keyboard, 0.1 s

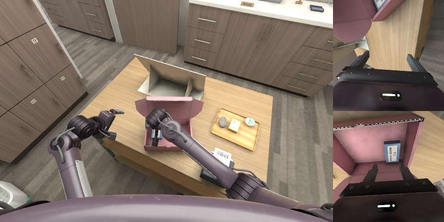R -35 662 373, 0 93 37, -100 0 2, 63. L -245 617 366, 22 80 56, -50 58 -64, 110. Base. Camera 1562, 0 82 58, 100 0 0

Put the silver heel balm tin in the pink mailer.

R> d26 r3 i1
